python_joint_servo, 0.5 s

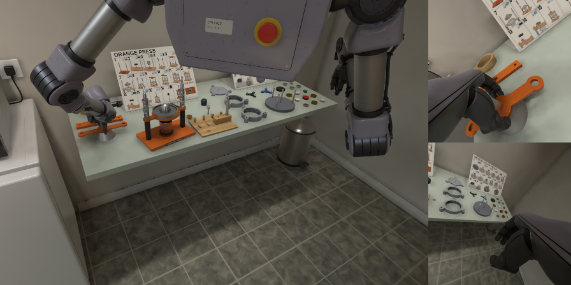R joints 0 20 130 20 -90 10, 445 -313 1083, 0 3 -100, 100 8 1, 31, tips 15 24 124, 22 69 125, 5 70 126, -11 40 66, -27 38 59. L joints -31 40 80 -4 -29 75, 260 602 822, 0 0 -100, -71 -70 0, 44, tips 14 -16 124, 23 -74 125, 5 -75 125, -11 -40 61, -27 -38 56. Torso joints 690. Base. Camera -585 -77 1479, 79 17 -58, 25 -97 6
right.servo_j([0.002, 0.348, 2.261, 0.348, -1.567, 0.170])
right.gripper.move(0.031)
right.move_thumb(0.015, 0.024, 0.124)
right.move_index(0.022, 0.069, 0.125)
right.move_middle(0.005, 0.070, 0.126)
right.move_ring(-0.011, 0.040, 0.066)
right.move_little(-0.027, 0.038, 0.059)
left.servo_j([-0.543, 0.691, 1.403, -0.063, -0.512, 1.303])
left.gripper.move(0.044)
left.move_thumb(0.014, -0.016, 0.124)
left.move_index(0.023, -0.074, 0.125)
left.move_middle(0.005, -0.075, 0.125)
left.move_ring(-0.011, -0.040, 0.061)
left.move_little(-0.027, -0.038, 0.056)
torso.move(0.690)
base.move(0.000, 0.000, 0.000)

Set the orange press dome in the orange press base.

right.servo_j([0.003, 0.347, 2.261, 0.348, -1.567, 0.170])
right.move_thumb(0.014, 0.023, 0.124)
right.move_index(0.023, 0.069, 0.125)
left.servo_j([-0.661, 0.879, 1.749, 0.068, -0.813, 1.430])
left.gripper.move(0.029)
left.move_thumb(0.018, -0.046, 0.117)
left.move_index(0.022, -0.059, 0.122)
left.move_middle(0.005, -0.059, 0.121)
left.move_ring(-0.011, -0.041, 0.058)
left.move_little(-0.027, -0.038, 0.054)
